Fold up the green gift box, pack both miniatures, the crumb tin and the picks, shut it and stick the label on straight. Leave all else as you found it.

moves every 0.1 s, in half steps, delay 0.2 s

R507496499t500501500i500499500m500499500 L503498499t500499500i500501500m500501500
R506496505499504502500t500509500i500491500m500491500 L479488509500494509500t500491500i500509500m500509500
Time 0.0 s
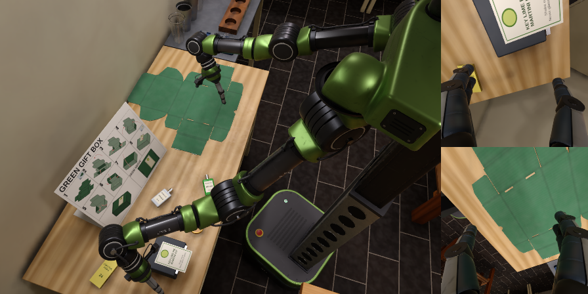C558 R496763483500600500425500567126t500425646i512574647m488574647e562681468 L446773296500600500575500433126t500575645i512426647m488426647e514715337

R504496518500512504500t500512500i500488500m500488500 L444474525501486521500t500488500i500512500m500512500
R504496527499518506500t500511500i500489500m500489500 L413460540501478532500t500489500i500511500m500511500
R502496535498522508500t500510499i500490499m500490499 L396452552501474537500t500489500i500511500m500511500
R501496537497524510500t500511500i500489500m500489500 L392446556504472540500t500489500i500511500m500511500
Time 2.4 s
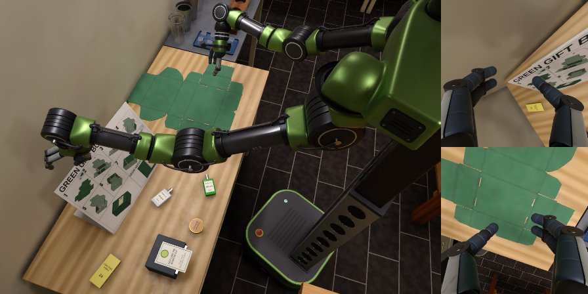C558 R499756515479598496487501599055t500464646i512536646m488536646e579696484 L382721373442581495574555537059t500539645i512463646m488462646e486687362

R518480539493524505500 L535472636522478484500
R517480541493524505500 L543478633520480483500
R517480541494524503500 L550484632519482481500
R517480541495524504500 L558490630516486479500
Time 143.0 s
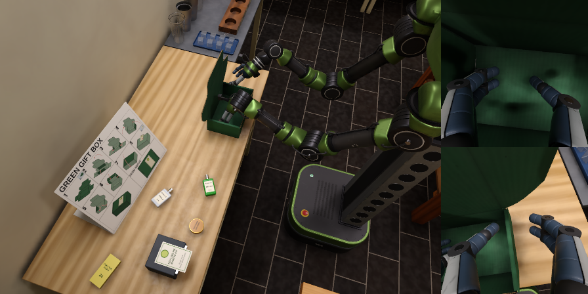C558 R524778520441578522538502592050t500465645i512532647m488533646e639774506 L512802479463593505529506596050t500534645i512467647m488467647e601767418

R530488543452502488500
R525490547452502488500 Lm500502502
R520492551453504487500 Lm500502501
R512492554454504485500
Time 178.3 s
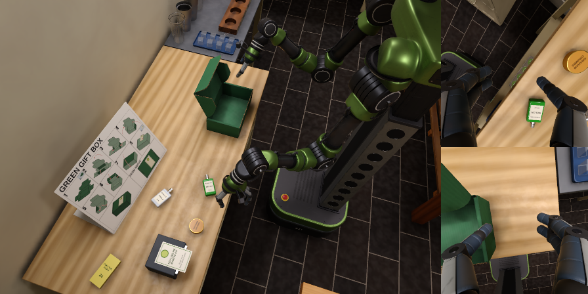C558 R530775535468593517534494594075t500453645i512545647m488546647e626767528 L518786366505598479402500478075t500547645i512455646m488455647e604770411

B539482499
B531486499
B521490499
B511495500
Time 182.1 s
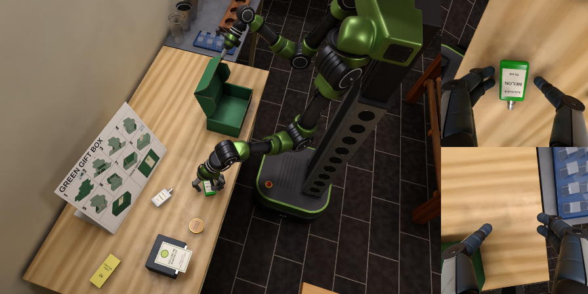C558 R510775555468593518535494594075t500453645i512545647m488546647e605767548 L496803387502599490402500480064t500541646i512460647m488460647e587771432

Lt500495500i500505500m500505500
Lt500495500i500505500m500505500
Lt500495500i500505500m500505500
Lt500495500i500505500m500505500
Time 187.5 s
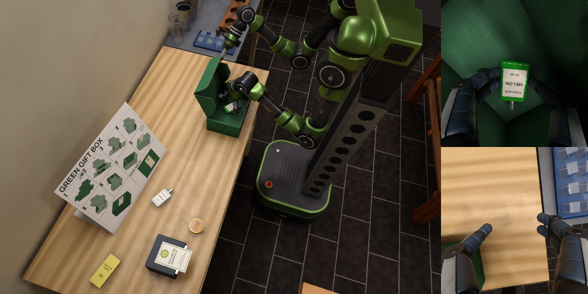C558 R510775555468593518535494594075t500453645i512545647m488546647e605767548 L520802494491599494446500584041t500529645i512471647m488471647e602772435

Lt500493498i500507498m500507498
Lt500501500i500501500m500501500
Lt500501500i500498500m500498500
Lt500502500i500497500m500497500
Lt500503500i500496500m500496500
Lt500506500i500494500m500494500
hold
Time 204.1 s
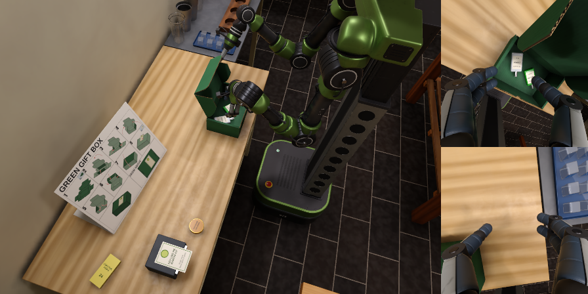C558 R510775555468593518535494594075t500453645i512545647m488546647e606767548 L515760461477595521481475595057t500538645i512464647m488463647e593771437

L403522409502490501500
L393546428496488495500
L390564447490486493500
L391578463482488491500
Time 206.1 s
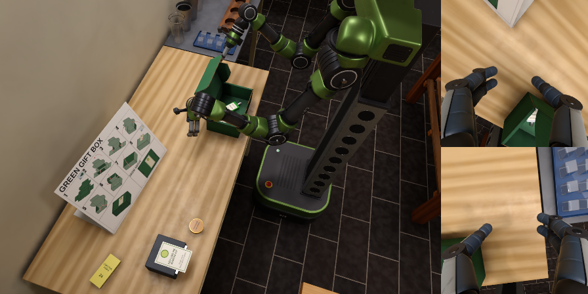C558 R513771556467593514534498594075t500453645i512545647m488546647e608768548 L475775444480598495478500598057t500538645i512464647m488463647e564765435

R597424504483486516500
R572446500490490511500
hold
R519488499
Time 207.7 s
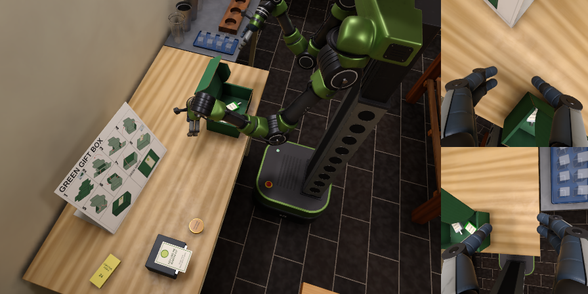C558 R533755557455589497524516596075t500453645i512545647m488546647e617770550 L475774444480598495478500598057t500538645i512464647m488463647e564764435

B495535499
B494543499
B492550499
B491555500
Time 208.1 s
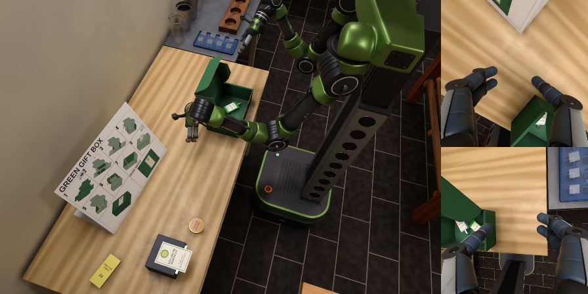C558 R532755547455589497524516596075t500453645i512545647m488546647e615770540 L473774435480598495478501598057t500538645i512464647m488463647e562764424

B491560499
B491564499
B490567499
B489568500
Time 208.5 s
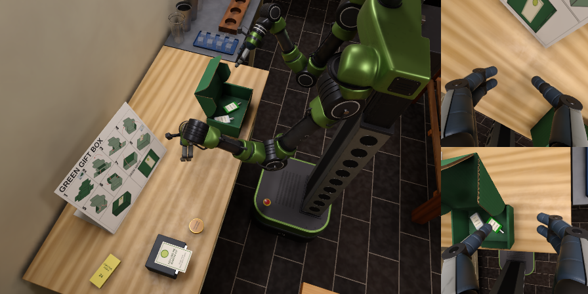C558 R528755524455589497524516596075t500453645i512545647m488546647e611770517 L469774412480598495478500598057t500538645i512464647m488463647e558764401

B489568499
B490567499
B491564499
B491560499
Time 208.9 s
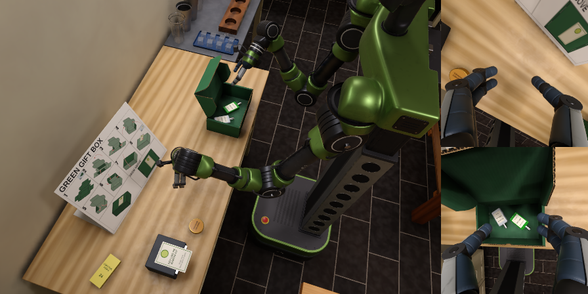C558 R523755495455589497525515596075t500453645i512545647m488546647e606770488 L464774383480598495479500598057t500538645i512464647m488463647e553764372

B491555499
B492549500
B494543500
R504500505 B495535500
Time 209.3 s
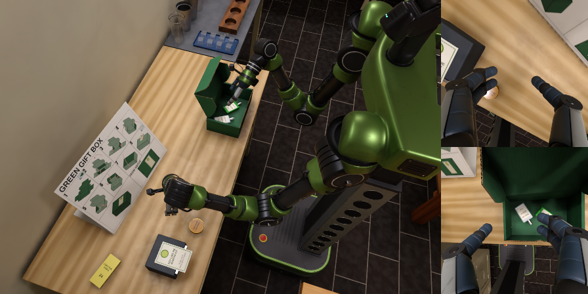C558 R519755469455589497525515596075t500453646i512545647m488546647e602770462 L459775357480598496479500598057t500538645i512464647m488463647e548764347

B496527499
B497518500
B499509500
hold
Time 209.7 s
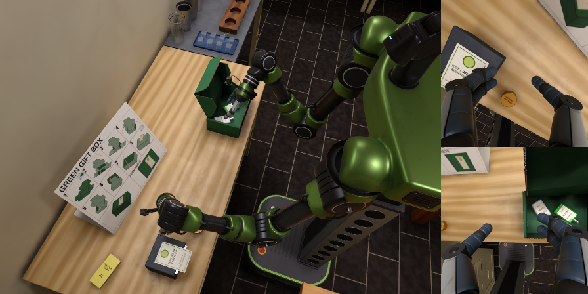C558 R516754453455589498525515596075t500453645i512545647m488546647e599770446 L456775341480598496479500598057t500538645i512464647m488463647e545764331

hold
hold
hold
hold
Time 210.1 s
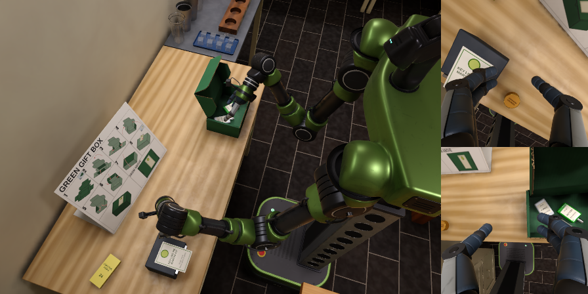C558 R516755452455589497525516596075t500453646i512545647m488546647e599770444 L456774340480598495479500598057t500538645i512464647m488463647e544764329

L462502478500486500500t500506500i500494500m500494500
L421506461502474501500t500509500i500490500m500491500
L389508444502462501500
L380508435502460501500t500505500
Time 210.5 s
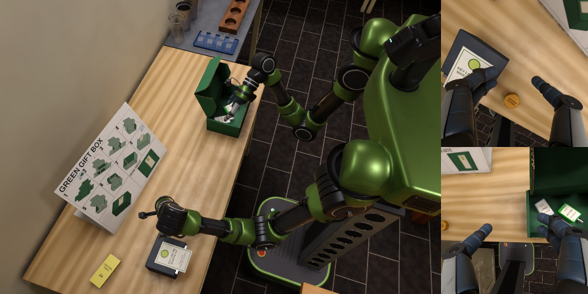C558 R516755451455589497525515596075t500453645i512545647m488546647e599770444 L455775339480598495478500597059t500539645i512463647m488463647e544764329

L379508430501458503500
L381508426500456504500
L382512423501454507500
L385516422501454507500
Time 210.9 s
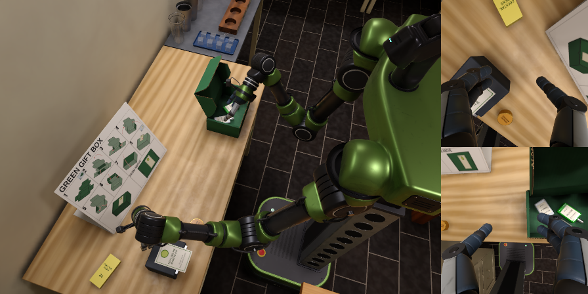C558 R515755451455589497525515596075t500453645i512545647m488546647e599770444 L436776329482598492458500591075t500546646i512454647m488455647e532758326

L388524425503454508500
L394532431503452508500
L405538436505450507500
L419536444505452507500
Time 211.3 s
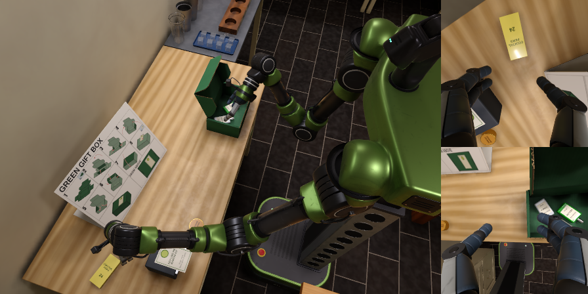C558 R516755451455589497525515596075t500453645i512545647m488546647e599770444 L417779317483598489436498577075t500547646i512454647m488455647e520750322

L446524461504466505500
hold
hold
hold
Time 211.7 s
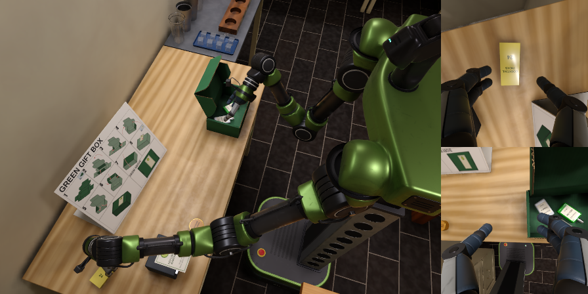C558 R515755451455589497525515596075t500453645i512545647m488546647e599770444 L403785308484598487419494558075t500547646i512454647m488455647e512741319

L502498501
hold
L504518497499498502500t500498500i500501500m500501500
L510550494499494502500t500493500i500505500m500505500
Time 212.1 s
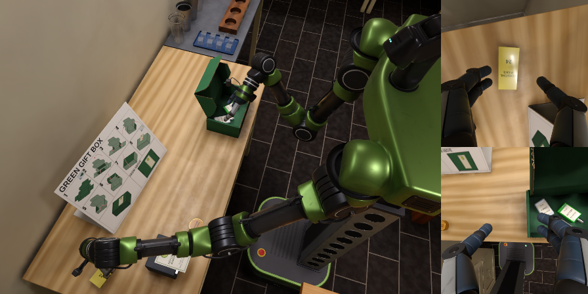C558 R516755451455589497525515596075t500453645i512545647m488546647e599770444 L402786307483598487417493556075t500547646i512454647m488455647e511740319

L514574491t500498500i500501500m500502500
L511576492499494502500t500492499i500507499m500507499
L506564497t500501500i500501500m500500499
L504548500t500502500m500499500
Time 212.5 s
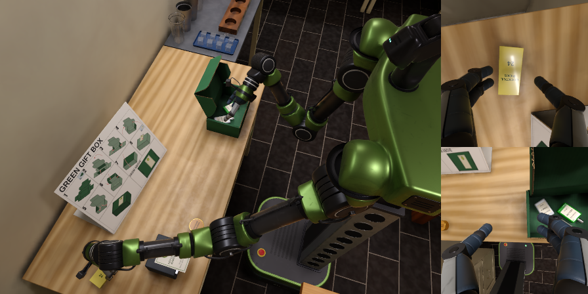C558 R516755451455589497525515596075t500453645i512545647m488546647e599770444 L403794306483598486416493554069t500543646i512457647m488457647e512741319

L504530502i500498500
hold
hold
hold
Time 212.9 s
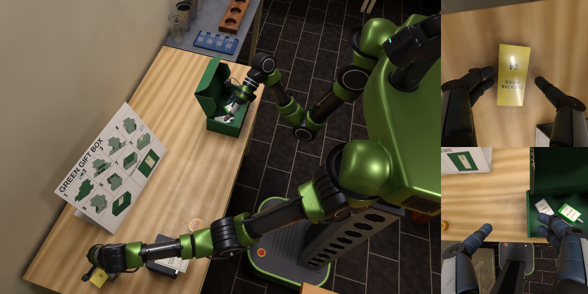C558 R515755451455589497525515596075t500453645i512545647m488546647e599770444 L403802305483597486415493553069t500544645i512458647m488457647e513742319

hold
Lt500495500i500505500m500505500
hold
Lt500495500i500505500
L502500501t500495500i500505500m500505500
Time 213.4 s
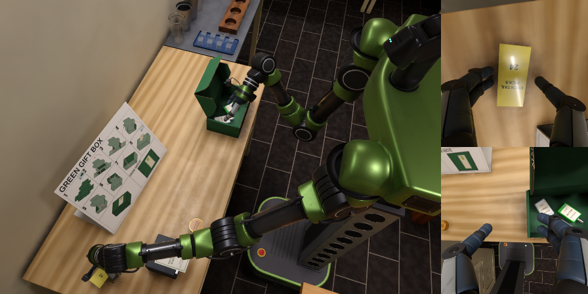C558 R516755451455589497525515596075t500453645i512545647m488546647e599770444 L403802305483597485415493553067t500542645i512459646m488458646e513742319

Lt500495500i500505500m500505500
Lt500495500i500505500m500505500
Lt500495500i500505500m500505500
Lt500495500i500505500m500505500
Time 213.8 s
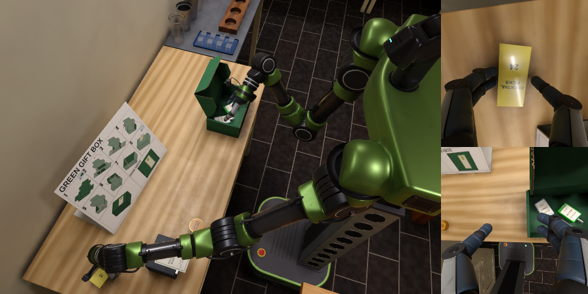C558 R516755451455589497525515596075t500453645i512545647m488546647e599770444 L403802305483597486415493553056t500536645i512465647m488462646e513742319

Lt500495500i500505500m500505500
Lt500495500i500505500m500505500
Lt500501500i500500499m500505500
Lt500501500m500505500
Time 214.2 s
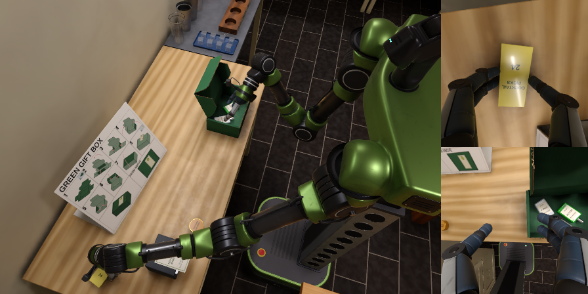C558 R516755451455589497525515596075t500453645i512545647m488546647e599770444 L403802305483597486415493553048t500532646i512468647m488466646e513742319

Lt500497499i500503499m500501500
Lt500489497i500507499m500504499
Lt500483496i500511499m500508499
Lt500483496i500513498m500511498
Lt500486497
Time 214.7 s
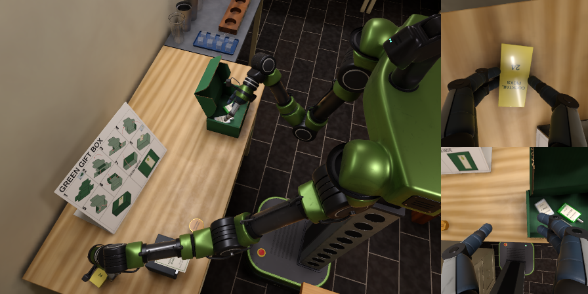C558 R516755451455589497525515596075t500453646i512545647m488546647e599770444 L403802305483597486415493553045t500530645i512469646m488468646e513742319

Lt500490498
Lt500489497i500511498m500510498
Lt500487497i500512498m500511498
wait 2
R523528494
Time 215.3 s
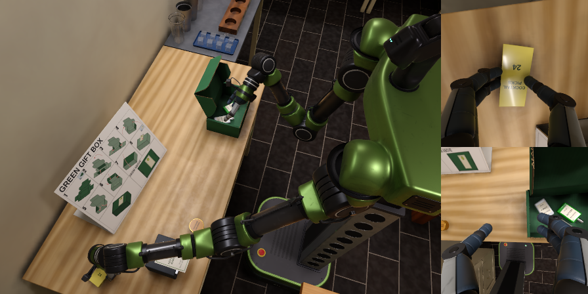C558 R516755451455589497525515596075t500453645i512545647m488546647e599770444 L403801305482597486416492553036t500525644i512472646m488471646e513742319

R546556486
R566576478
R575580474
R580578472
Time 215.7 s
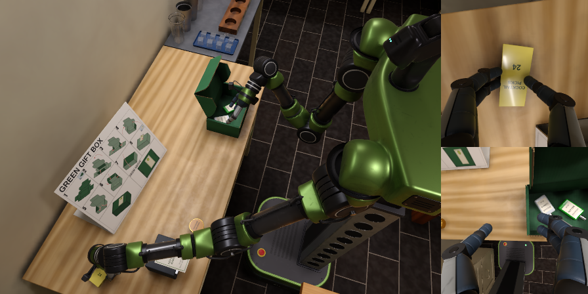C558 R519760450455589497525516596075t500453645i512545647m488546647e604771442 L403801305482597486416492553036t500524644i512472647m488470646e513742319

R580572472
R559550479
R533528488
R513510496
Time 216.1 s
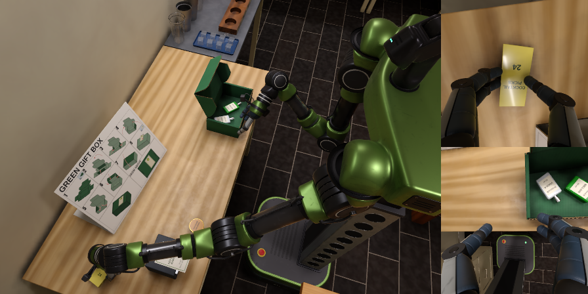C558 R532772446455589497525516596075t500453645i512545647m488546647e624771432 L403801305482597486416492553036t500525644i512472647m488471646e513742319

hold
hold
hold
R503496524498508499500 L504474500
R504492547495516497500 L505444503
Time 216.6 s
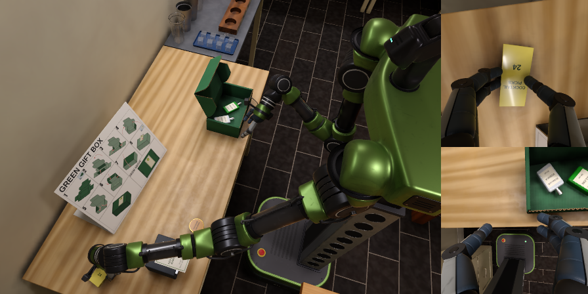C558 R534774445455589497525515596075t500453645i512545647m488546647e630770428 L403801305482597486416492553036t500525645i512472647m488471646e513742319

R505490568494522495500 L508408515501504494500
R508488574494524495500 L514392534503506490500
R511488578494526495500 L526398566504512484500t500486495m500509498
R514488577494526495500 L538414595506514480500
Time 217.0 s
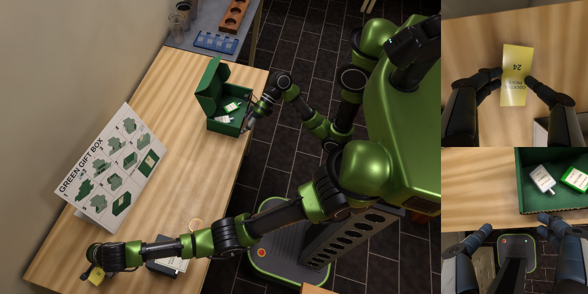C558 R534774450456590498531517593075t500453645i512545647m488546647e627771428 L403795306483598486416493553036t500525645i512473647m488471646e513743319

R514488577494526495500 L548428615505518478500
R512488576496526495500 L552438624504518480500
R514488577497526494500 L558444627503518481500
R514488577495526493500 L562448627503518486500
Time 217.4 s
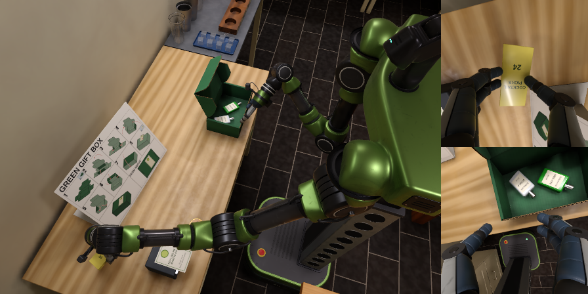C558 R536772463459591501545519587075t500453645i512545647m488546647e622771431 L408780318491599490419499559036t500525645i512473647m488471646e512742323

R514488577495526493500 L567450626502518488500
R512488576494526495500 L572454626501518489500
R512488576496526495500 L577460624502518492500
R512488576496526495500 L580462623501518494500
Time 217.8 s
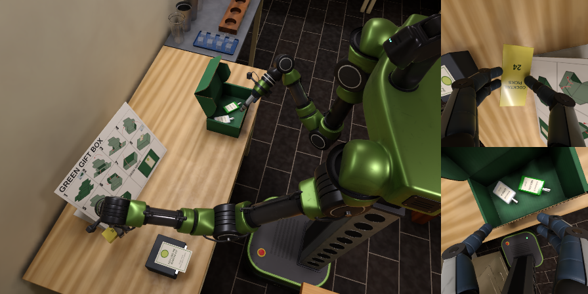C558 R538770475463593504557520579075t500453645i512545647m488546647e616772435 L417772339498600491426505567036t500525645i512473647m488471646e513744331

R512488576494526495500 L585464619502518496500
R510488575494526495500 L590466617501518498500
R510488575494524495500 L594470613500518500500
R510488575494524495500 L597472612502518501500
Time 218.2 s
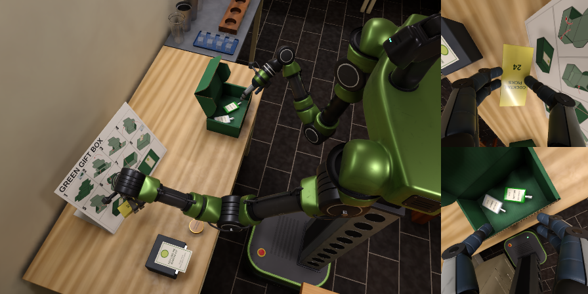C558 R539768488466594506569521570075t500453645i512545647m488546647e612771441 L430766359501600492433507574036t500525645i512473647m488471646e518747340

R509486577495524493500 L602474608502518501500
R507486576495526493500 L605476605504518502500
R506488575495526493500 L608478600504518502500
R506488575496526495500 L612478597504518505500
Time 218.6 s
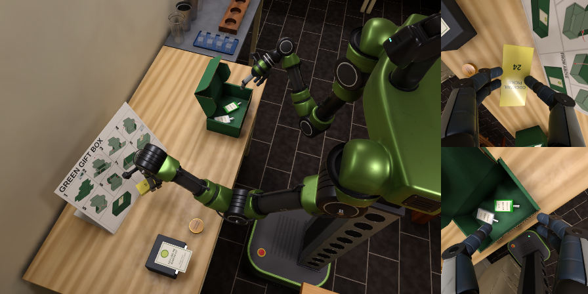C558 R541767500470595506578521559075t500453645i512545647m488546647e608770449 L445761377499600492441506581036t500525645i512473647m488471646e525752347

R506486575496524495500 L614480593504518505500
R507486573494524495500 L617482591506518505500
R508486574494524495500 L618482589507518504500
R508486574494526495500 L620484585509520505500
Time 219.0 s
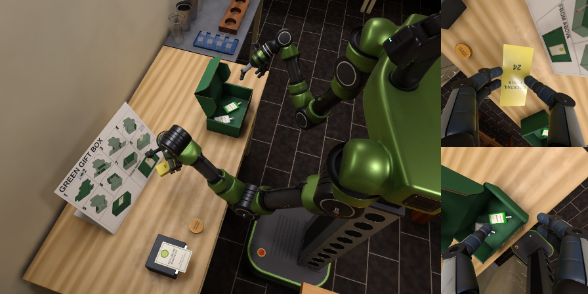C558 R541765513474596507586520546075t500453645i512545647m488546647e604768458 L462758393496600494449503586036t500525645i512473647m488471646e534756353

R510486575494526495500 L620486585509520505500
R510486571496524495500 L620488585509520505500
R508490549497516496500 L619492587511520506500
L615494590511520506500
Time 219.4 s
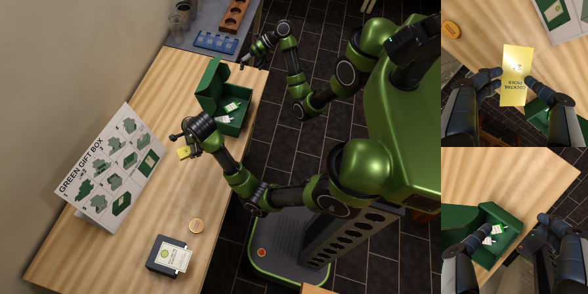C558 R543763525478597506592519533075t500453645i512545647m488546647e601765466 L481755408492600498459498591036t500525645i512473647m488471646e543760357

R503496508 L611498594512520504500
L605500598512520504500
L595506606512520504500
L586512615510520503500
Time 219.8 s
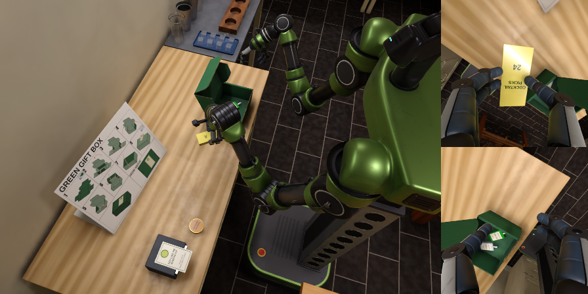C558 R544762532480598506595518526075t500453645i512545647m488546647e600763471 L499754423489599505469492595036t500525645i512473647m488471646e552762361

L574518622510518503500
L562526627507516504500
R502498496 L550532632504514505500
L540538634502512505500
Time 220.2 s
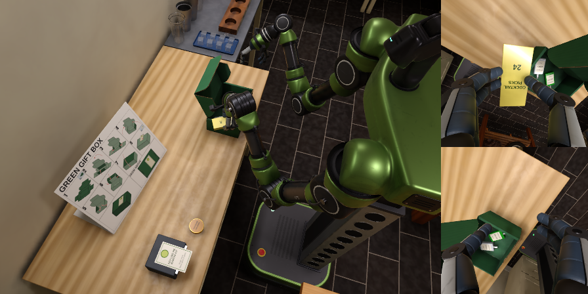C558 R544762532480598506595518526075t500453646i512545647m488546647e600763471 L514756442488599511480487597036t500525645i512473647m488471646e558762366

L531544636500512504500
L522548635499510506500
L514554634496508507500
L507558633495508509500
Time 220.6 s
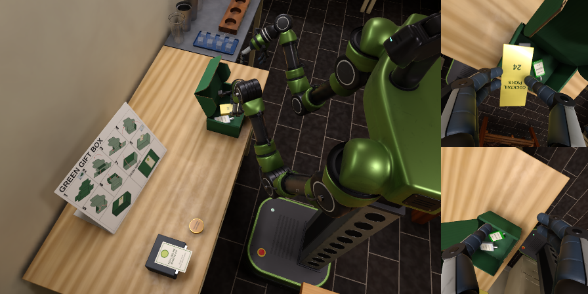C558 R544762532480598506595518526075t500453646i512545647m488546647e600763471 L521762464486598512487486598036t500525645i512473647m488471646e560758375

L500566629492508511500
L497570622490508511500
L495574592493506510500
L495576561495504506500
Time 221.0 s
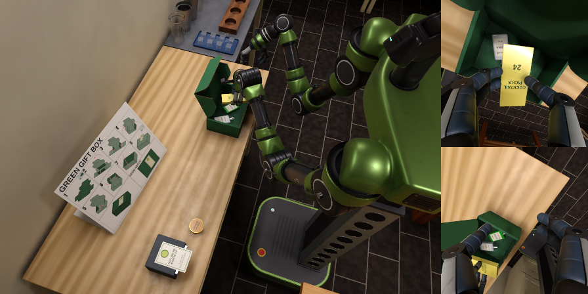C558 R544762532480598506595517526075t500453645i512545647m488546647e600763471 L522771486483598509493489599036t500525645i512473647m488471646e560750387

L495578527
L497576510501502503500
L498570499
L499560497
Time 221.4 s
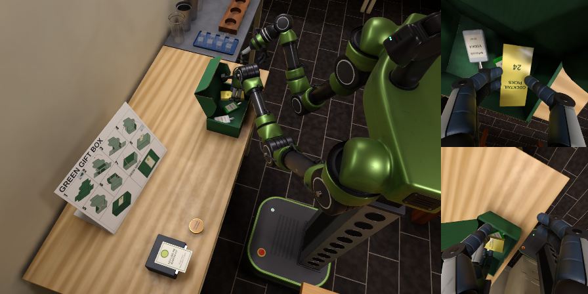C558 R544762532480598506595518526075t500453645i512545647m488546647e600763471 L521784499479598505496494600036t500525645i512473647m488471646e560742396

L499550497
L499540497
L502526496
hold
